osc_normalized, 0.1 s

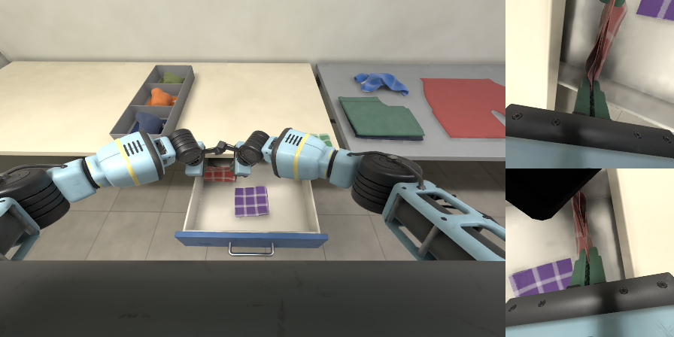R 584 77 781, 28 42 -86, 95 1 31, 3. L 580 190 783, 33 1 -94, -94 0 -33, 3. Base. Head 0 54. Camera 163 0 1351, 59 0 -81, 0 -100 0

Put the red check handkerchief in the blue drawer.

[-0.045, 0.001, -0.021, 0.000, 0.000, 0.000, 1.00, -0.045, 0.000, -0.021, 0.000, 0.000, 0.000, 1.00, 0.000, 0.000, 0.000, 0.000, 0.000]
